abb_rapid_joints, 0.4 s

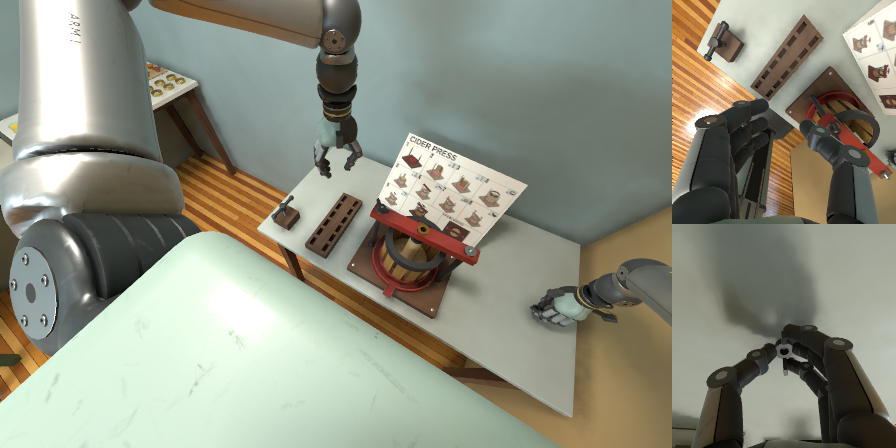R joints 72 35 -117 40 -53 17 -80, 597 -456 31, 0 0 -100, -100 -7 0, 15, tips 0 -17 143, 23 9 146, 0 16 146, -23 7 146. L joints 129 45 -129 112 -71 21 -81, 501 270 373, 0 -1 -100, 61 -80 1, 36, tips 0 28 145, 23 -26 147, 0 -26 146, -23 -25 146. Torso joints 847. Base. Camera 116 36 799, 45 28 -85, 52 -85 0
T_ROB_R: MoveAbsJ [71.7,35.3,-116.7,40.0,-52.6,16.8,-79.7], vmax, fine, tool0;
T_ROB_R: g_MoveTo 15.2;
T_ROB_R: Set_thumb [0.0,-16.6,143.4];
T_ROB_R: Set_index [23.0,8.7,145.9];
T_ROB_R: Set_middle [0.0,16.3,145.6];
T_ROB_R: Set_ring [-23.0,7.0,146.0];
T_ROB_L: MoveAbsJ [129.0,44.6,-128.8,111.9,-70.8,21.0,-81.0], vmax, fine, tool0;
T_ROB_L: g_MoveTo 36.2;
T_ROB_L: Set_thumb [0.0,27.5,144.7];
T_ROB_L: Set_index [23.0,-26.2,146.6];
T_ROB_L: Set_middle [0.0,-26.4,146.3];
T_ROB_L: Set_ring [-23.0,-25.4,146.5];
Set_torso [846.8];
Set_base [0.0,0.0,0.0];

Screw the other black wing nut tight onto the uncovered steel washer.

T_ROB_R: MoveAbsJ [85.2,45.5,-115.6,66.5,-62.2,8.3,-82.8], vmax, fine, tool0;
T_ROB_R: g_MoveTo 0.5;
T_ROB_R: Set_thumb [0.0,18.4,122.4];
T_ROB_R: Set_index [23.0,-11.3,136.1];
T_ROB_R: Set_middle [0.0,-2.6,137.6];
T_ROB_R: Set_ring [-23.0,-14.0,135.0];
T_ROB_L: g_MoveTo 36.0;
T_ROB_L: Set_thumb [0.0,27.5,144.0];
T_ROB_L: Set_index [23.0,-26.3,146.6];
T_ROB_L: Set_middle [0.0,-26.2,146.3];
T_ROB_L: Set_ring [-23.0,-25.8,146.5];
Set_base [0.1,0.0,0.0];
